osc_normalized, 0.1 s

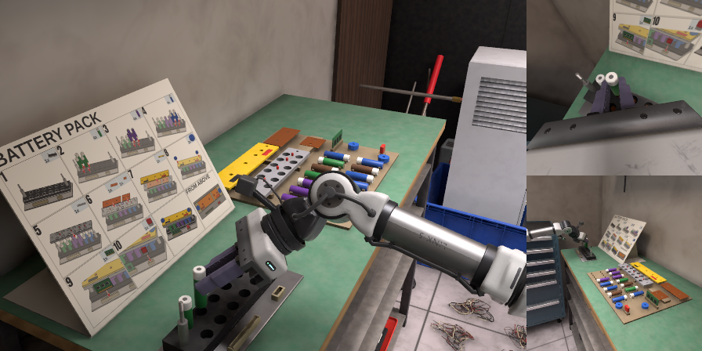R 798 398 86, 73 38 -56, 47 -88 0, 17. Base. Camera 503 918 557, 33 -83 -45, -93 -37 0

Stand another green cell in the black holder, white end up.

[0.000, 0.000, -0.008, 0.000, 0.000, 0.000, 0.84, 0.000, 0.000, 0.000]
